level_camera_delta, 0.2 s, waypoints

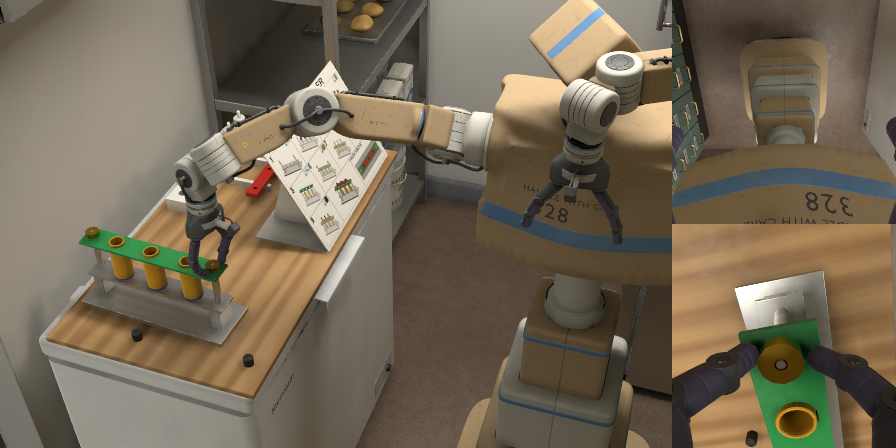R -311 1194 1374, 0 100 0, -61 0 -79, 31, tips 0 -24 146, 0 23 146. L 342 956 1156, 0 100 0, -93 0 36, 126, tips 0 75 146, 0 -74 147. Base. Camera 1390, -3 63 78, 100 5 0

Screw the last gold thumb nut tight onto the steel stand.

R499501502500442500507t500496500i500503500 L499500502 B500500500
